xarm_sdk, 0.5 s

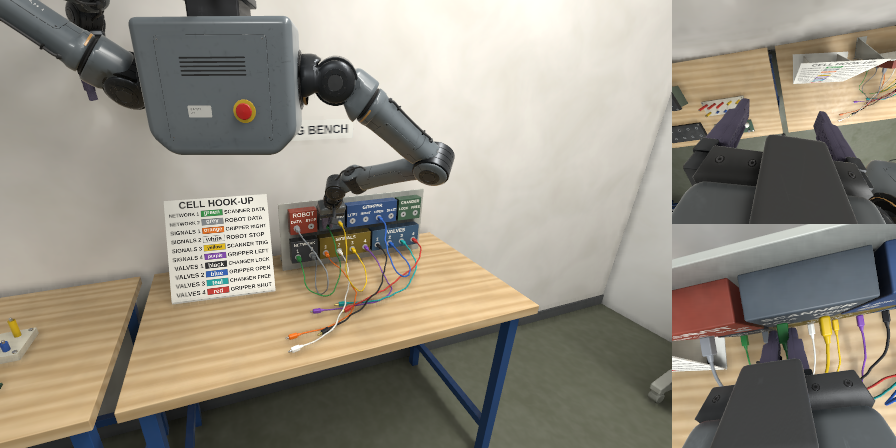R 387 -205 211, 49 18 -85, 33 -94 0, 15. L 243 438 685, 10 -1 -99, 2 -100 2, 94. Base. Camera -850 -263 714, 93 2 -38, 2 -100 0
right.set_servo_cartesian([386.7, -204.8, 211.2, -179.9, -31.3, 19.5])
right.set_gripper_position(132)
left.set_servo_cartesian([242.9, 438.1, 684.9, 179.1, -5.9, 1.0])
left.set_gripper_position(850)
base.move(0.0, 0.0, 0.0)

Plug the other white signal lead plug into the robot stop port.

right.set_servo_cartesian([379.0, -206.3, 221.5, -179.8, -31.2, 20.0])
right.set_gripper_position(231)
left.set_servo_cartesian([242.6, 438.0, 684.6, 179.0, -5.9, 1.0])
base.move(-0.1, 0.0, 0.0)
